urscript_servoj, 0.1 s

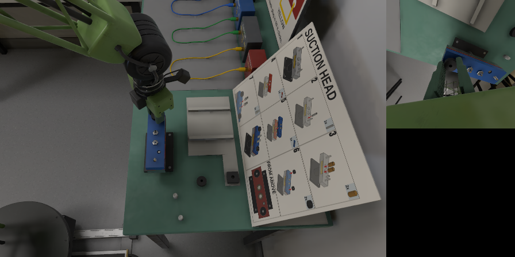R joints -7 27 111 0 41 166, 749 89 94, 0 0 -100, 36 -93 0, 24. Torso joints 537. Base. Camera 726 -272 674, 16 45 -88, 95 -30 2
servoj([-0.1284, 0.4730, 1.9456, 0.0000, 0.7239, 2.9051])
rq_move(195)
set_torso([0.537])
set_base([0.000, 0.000, 0.0000])

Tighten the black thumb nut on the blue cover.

servoj([-0.1284, 0.4731, 1.9455, -0.0001, 0.7239, 2.9307])
rq_move(255)
